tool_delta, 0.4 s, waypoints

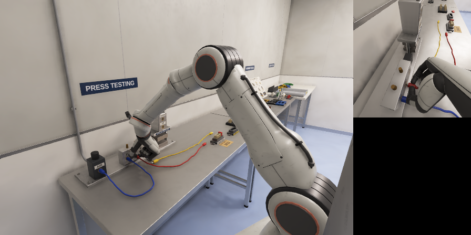R -212 493 859, -55 83 10, 64 34 69, 0, tips 23 52 154, 26 80 157, 9 65 88, -14 61 79, -32 59 72. Base. Camera 529, 0 30 95, 100 1 0

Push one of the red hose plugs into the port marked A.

R515495507500500500500t505528484i507473481m500500500r500500500l501500500 B500500500
